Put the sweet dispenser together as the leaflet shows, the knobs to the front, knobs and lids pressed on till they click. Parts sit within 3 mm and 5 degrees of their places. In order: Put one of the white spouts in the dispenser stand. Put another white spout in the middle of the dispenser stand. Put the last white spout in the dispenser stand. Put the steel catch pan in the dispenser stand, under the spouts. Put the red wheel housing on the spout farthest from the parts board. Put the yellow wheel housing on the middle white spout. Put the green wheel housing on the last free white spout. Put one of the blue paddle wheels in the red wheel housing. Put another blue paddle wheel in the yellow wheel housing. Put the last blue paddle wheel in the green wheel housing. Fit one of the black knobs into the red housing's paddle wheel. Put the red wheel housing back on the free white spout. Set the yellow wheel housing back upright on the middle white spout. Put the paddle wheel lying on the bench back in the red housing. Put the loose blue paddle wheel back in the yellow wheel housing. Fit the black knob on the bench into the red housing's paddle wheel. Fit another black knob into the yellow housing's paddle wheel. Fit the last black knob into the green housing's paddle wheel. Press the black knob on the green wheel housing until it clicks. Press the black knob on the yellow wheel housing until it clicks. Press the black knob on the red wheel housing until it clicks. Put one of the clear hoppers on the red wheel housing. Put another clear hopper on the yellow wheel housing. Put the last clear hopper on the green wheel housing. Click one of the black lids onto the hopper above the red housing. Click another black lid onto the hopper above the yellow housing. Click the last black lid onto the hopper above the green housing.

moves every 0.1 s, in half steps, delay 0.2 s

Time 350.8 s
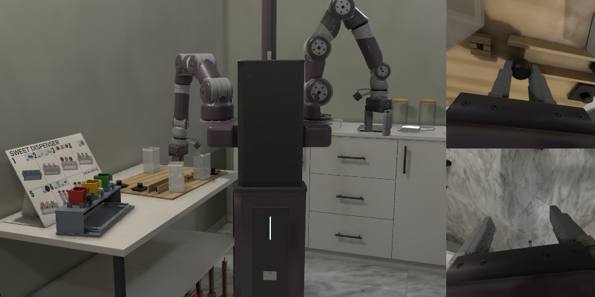C511 R645580721500600500463500593094e607465723 L444635816489599506454501411031e459512791

L433548524
L461556514
L484550506
L497538500
L501528499
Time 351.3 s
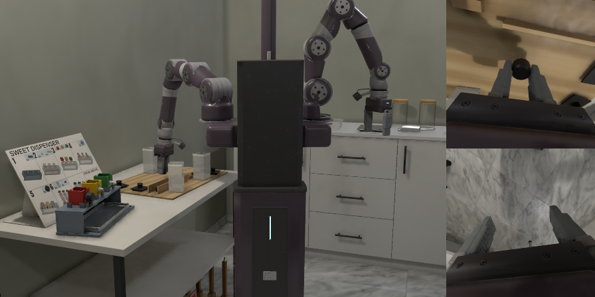C511 R645580721500600500463500593094e607465723 L428644821489599505455500411031e451525792

L501520499
L500514500
L499506499
hold
hold
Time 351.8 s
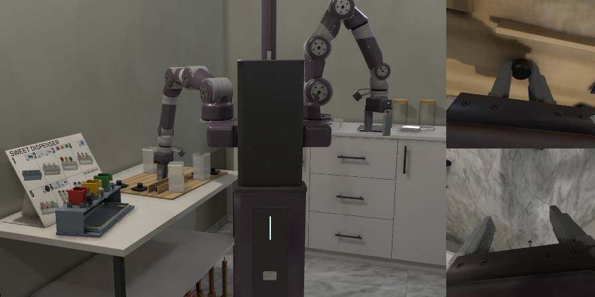C511 R645580720500600500463500593094e607465723 L428649821489599506455500411031e451530792

hold
L500502500500500500510
L499496501
L499480501
L500460500
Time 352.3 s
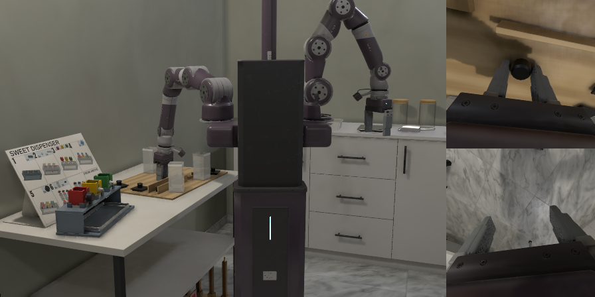C511 R645580721500600500463500593094e607465723 L428649822489599506455500411041e451529792

L503450497500498500500
L503452497501494499500
L501466499505486490500
L503482497505478482500
L504490499506472478500
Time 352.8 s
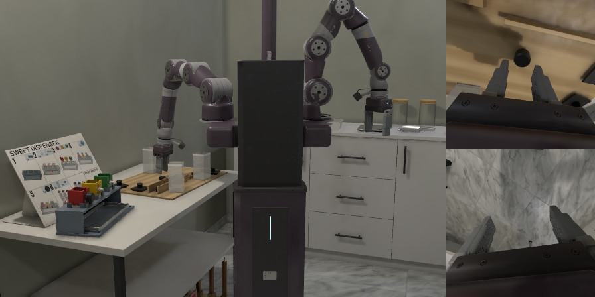C511 R645580721500600500463500593094e607465723 L428639822491599507459503409041e451520790

L504492502506470478507
L504492502508468476500
L503492500508468476500
L501492499509470478500
L501492499509470478500
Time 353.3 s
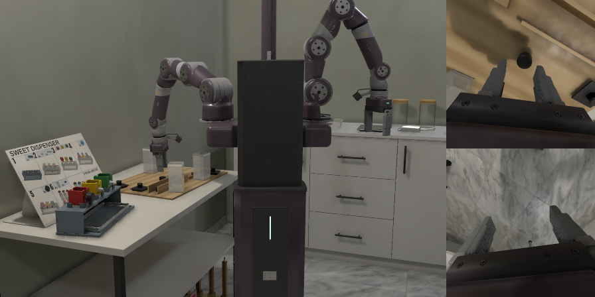C511 R645580721500600500463500593094e607465723 L429637822509599513487514402048e446520787

L501494499508468476500
L501498499506468478500
L501500499506470478500
L501500501509470478500
L501500501509470478500
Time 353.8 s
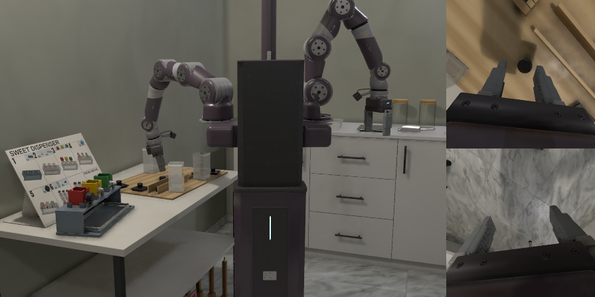C511 R645580721500600500463500593094e607465723 L430636822523594524519520404048e440522782

L503502500506470478500
L503502500506470478500
L501502501509468478500
L500500503509468478500
L501500501508470479500
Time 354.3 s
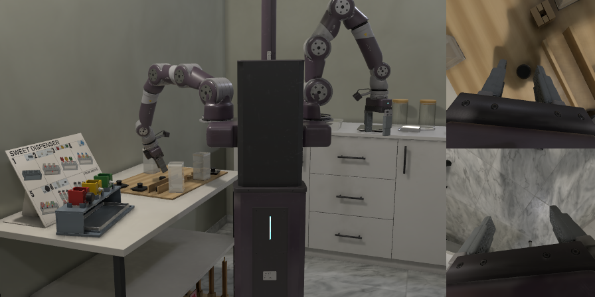C511 R645580721500600500463500593094e607465723 L430637823533586538550519415048e435526778

L501502501506470478500
L501502501508470476500
L500500503509468478500
L500502503509468478500
L500504503508470479500
